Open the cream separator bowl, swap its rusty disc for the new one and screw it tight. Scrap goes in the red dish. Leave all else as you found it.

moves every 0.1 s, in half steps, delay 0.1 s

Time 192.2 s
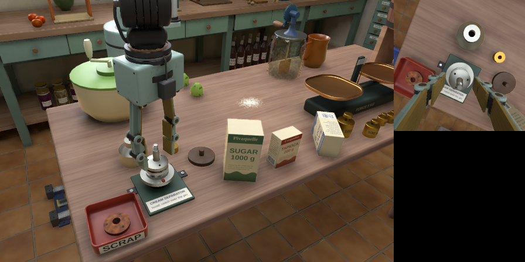C535 R474609389500600500568500573071e453455481

R490412512502500500500
R471462535
R451520557
R444556565
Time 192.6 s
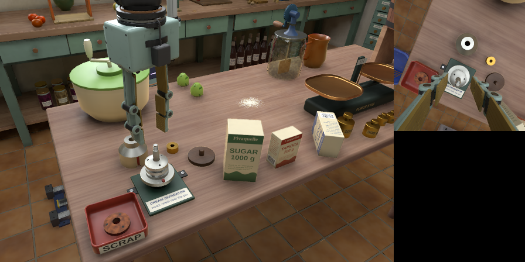C535 R470596394499600500568501573059e451445489

R442558567
R447546561
R455536553
R465526541
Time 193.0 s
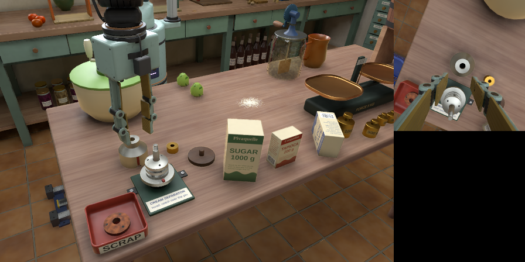C535 R459607408500600499568500573059e445441492

R475518531
R486508516
hold
hold
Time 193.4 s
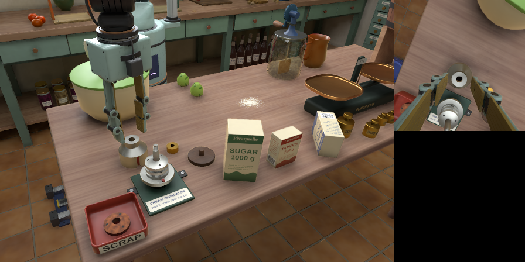C535 R454610413500600500568500573059e442439493

hold
R502514500
R502528498
R500534498
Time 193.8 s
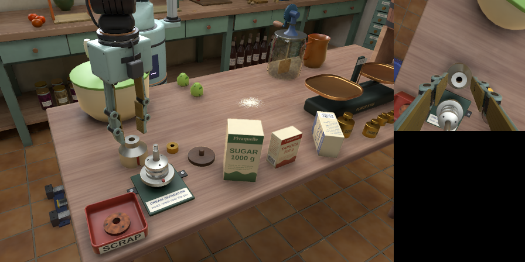C535 R454612413500600500568500573059e442440492

R500526500
R500514500
hold
hold
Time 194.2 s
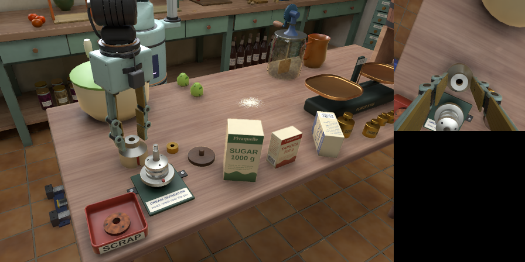C535 R454617413499600501568500573059e443443489

R500498500500500500460
R500500500500500500460
R500500500500500500460
R500500500500500500460
R500500500500500500490
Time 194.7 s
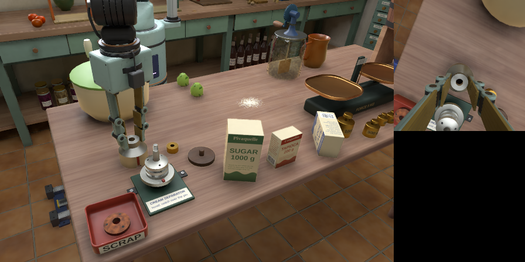C535 R454617413499600501568500573039e443443489

R500500500500500500490
R500500500500500500490
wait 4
R500484500
R502466498
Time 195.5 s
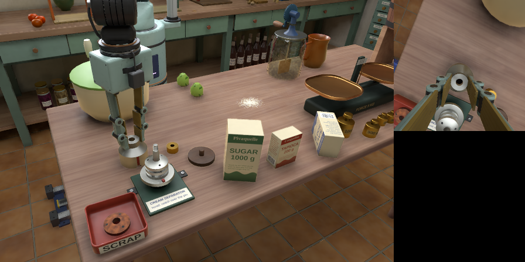C535 R454617413499600501568500573039e443443489

R506442494
R510424488
R516412484
R519408478
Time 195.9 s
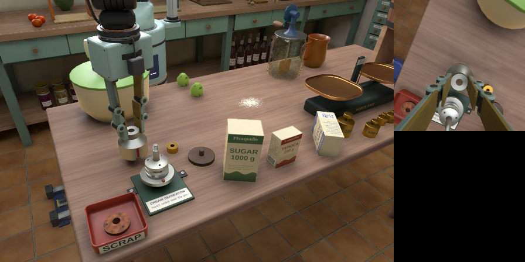C535 R455607411499600500568500573039e443438494

R527410467
R535418457
R545432447
R551452441
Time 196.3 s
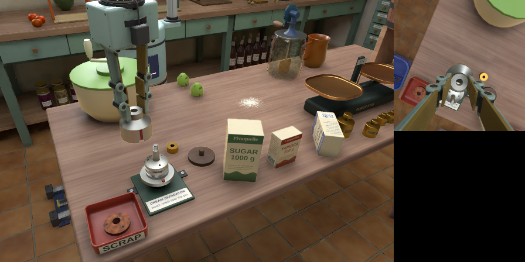C535 R460590406499600501568500573039e444434499

R551476441
R545494447
R535506459
R523508473
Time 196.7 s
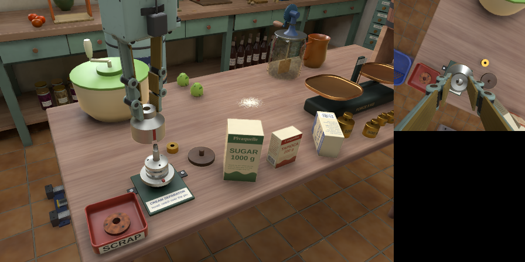C535 R471581393499600502568500573039e450440493

R512504486
hold
R500498500
hold
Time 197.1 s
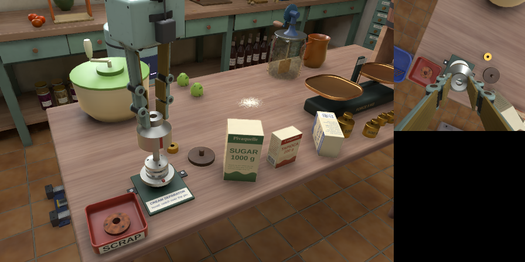C535 R474583389499600501568500573039e452443491

R500502500
R500510502
R498526502
R498548500
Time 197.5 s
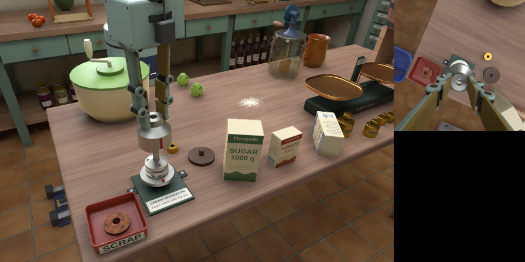C535 R474584390499600501568500573039e451443491

R500562498
R500564500
R500552502
R500538502
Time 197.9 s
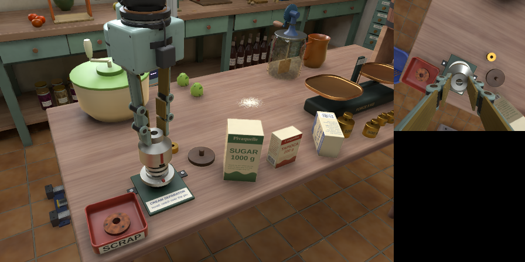C535 R474596389499600501568500573039e452448486

R500528500
R500522500
R500522500
R500522500
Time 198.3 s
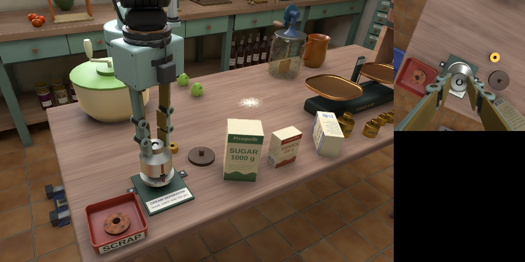C535 R474603390499600501568500573039e453451484

R500518500
R500512500
hold
hold
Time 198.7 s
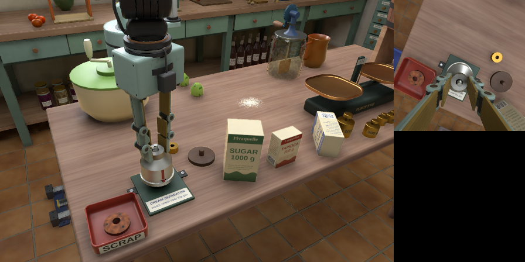C535 R474607390499600501568500573039e453453483

R500502500500500500516
R500500500
hold
hold
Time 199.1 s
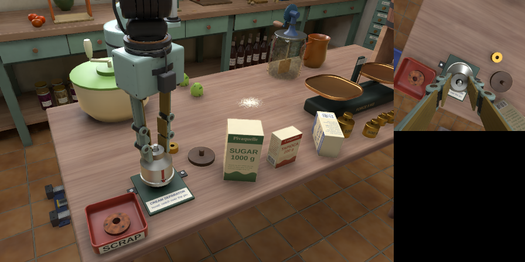C535 R474607390499600501568500573044e453453483

hold
hold
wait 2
R500482500
R500462502500498500500
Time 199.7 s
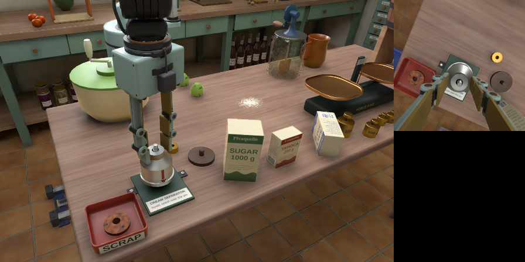C535 R474607390499600501568500573055e453453483

R500436508500488500500
R504430520500474500500
R511456554500458500500
R516502586500448500500
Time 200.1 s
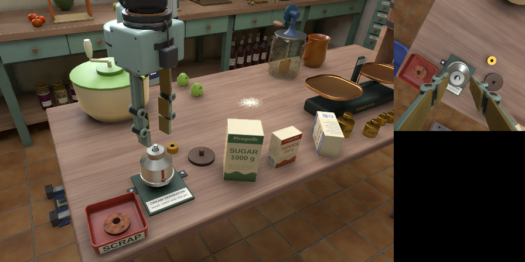C535 R475594392500600500558500581055e452447488

R518544592500444502500
R516564586502444502500
R516580576504444500500
R514586568504444500500
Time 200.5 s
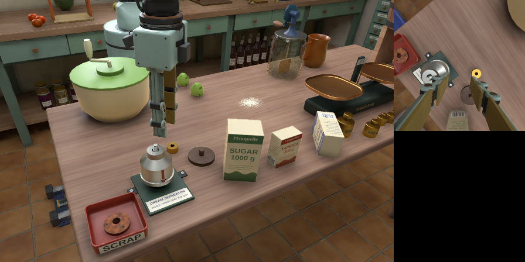C535 R479604411499600499521502598055e455439496

R511580556502448500500
R509572546502456500500
R505556534502468500500
R503540522502478500500
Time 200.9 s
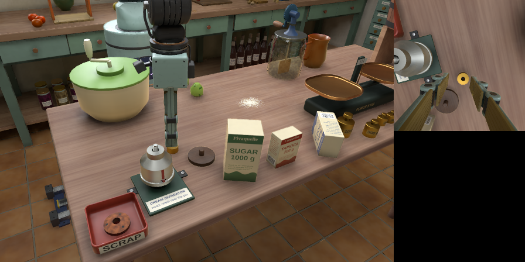C535 R481620422499600499485501599055e460443494

R502520512502488500500
hold
hold
hold
R500516498
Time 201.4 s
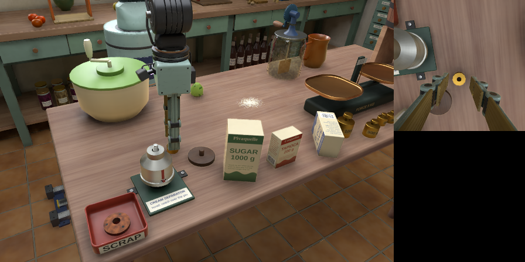C535 R481624424499600500477500597055e461445492

R500530500
R500534498
R500524500
R500514500
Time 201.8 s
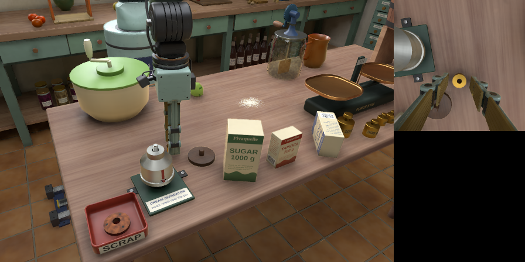C535 R481628424499600500478500597055e462448489

hold
hold
R500500500498500498460
R500500500500500498460
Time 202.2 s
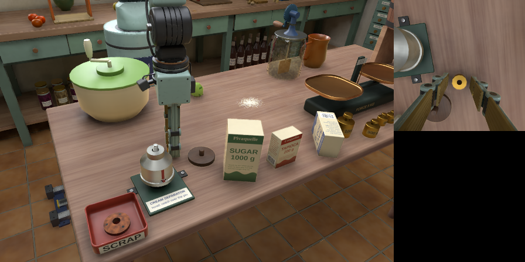C535 R481631424499600500478500597055e462449489

R498500500500500500460
R500500500500500500460
R500500500500500500462
R500500500
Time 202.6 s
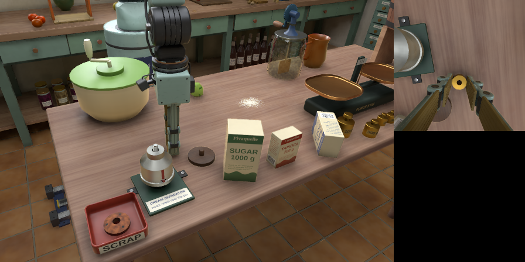C535 R481631424499600500478500597035e462449489

hold
hold
R500482496500496500500
R498462492500488500500
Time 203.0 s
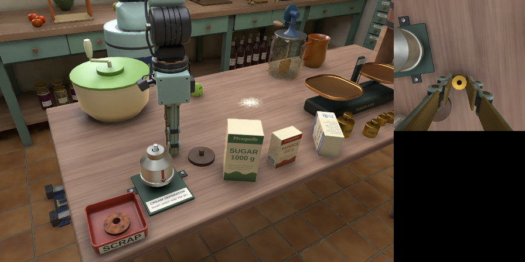C535 R481631424499600500478500597034e462449489

R496440480500478500500
R493432468500470500500
R493426458500464500500
R491428454500462500500
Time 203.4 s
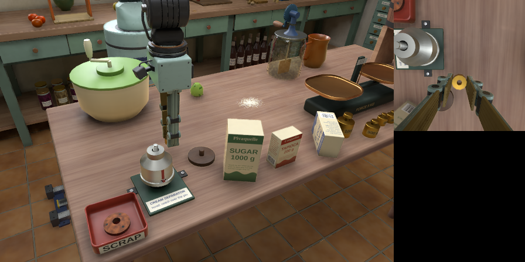C535 R480618419500600499461500592034e459444493

R491432450500462500500
R491434446500462500500
R489442438500464500500
R486450432498464500500
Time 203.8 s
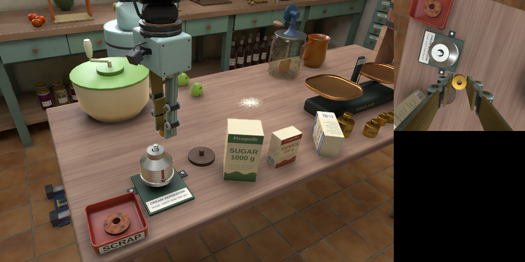C535 R478603408500600500436500577034e455441494

R486464428498464500500
R488476430498466500500
R489490438498472500500
R491502454498480500500
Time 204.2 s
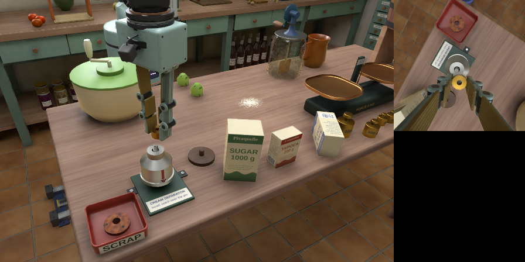C535 R475596394500600501419500559034e453445490

R495504476496490500500
hold
R500500500
hold
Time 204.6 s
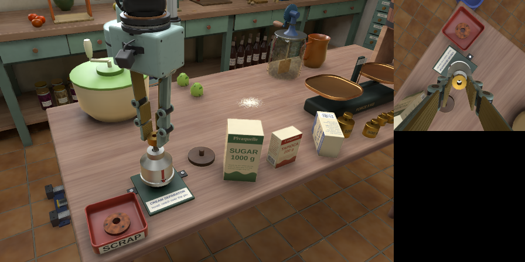C535 R474597390500600499415500553034e452448487

hold
R500506500
R500512500
R500516500
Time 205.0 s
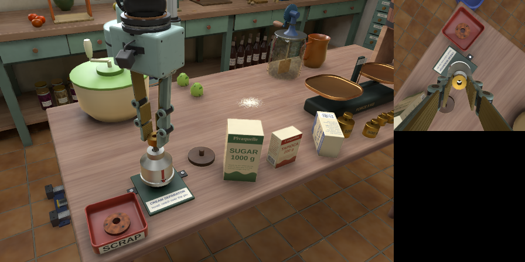C535 R474597389500600499415500553034e452448487

R500516500
R500516500
R500514500
R500508500
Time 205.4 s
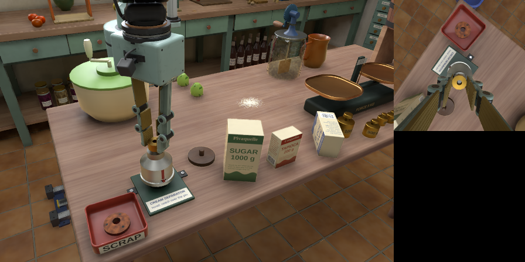C535 R474601389500600499415500553034e453450485

hold
hold
R500504500500534500500
R500504500500568500500
R500504500500582500500
